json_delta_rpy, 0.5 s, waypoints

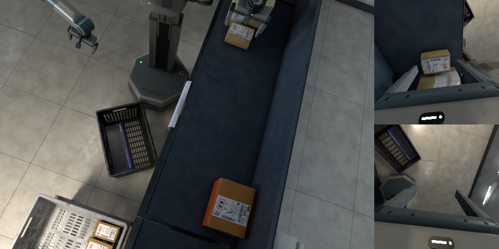R 476 -362 1206, -15 -32 -94, -14 -93 34, 128. L 456 437 1654, -20 2 -98, -11 -99 1, 128. Camera 1324 258 2612, -36 4 -93, -22 97 13

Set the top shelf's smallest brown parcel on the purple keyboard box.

{"right": {"position": {"x": -0.2, "y": -0.1, "z": 0.0}, "rotation": {"roll": 0.0, "pitch": -0.1, "yaw": 0.1}}, "left": {"position": {"x": -12.7, "y": 4.4, "z": -72.0}, "rotation": {"roll": 0.2, "pitch": 0.8, "yaw": -1.0}}}
